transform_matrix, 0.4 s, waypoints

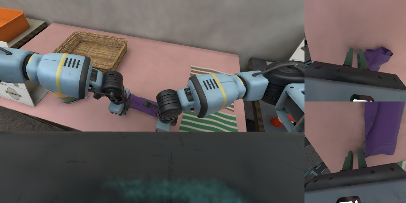R 328 -50 820, 0 0 -100, 95 -30 -1, 15. L 405 135 820, 0 0 -100, 96 -29 0, 15. Base. Head 0 60. Camera 151 0 1352, 50 0 -87, 0 -100 0
right matrix: 0.302 0.953 -0.005 0.328 0.953 -0.302 0.005 -0.050 0.003 -0.006 -1.000 0.820; gripper: 0.015
left matrix: 0.289 0.957 0.003 0.405 0.957 -0.289 0.003 0.135 0.004 0.002 -1.000 0.820; gripper: 0.015
base: 0.000 0.000 0.000
head: 0.002 1.048

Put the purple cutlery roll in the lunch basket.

right matrix: 0.301 0.954 -0.003 0.314 0.953 -0.301 0.005 -0.046 0.004 -0.004 -1.000 0.841; gripper: 0.030
left matrix: 0.290 0.957 0.004 0.391 0.957 -0.290 0.004 0.140 0.005 0.003 -1.000 0.841; gripper: 0.030
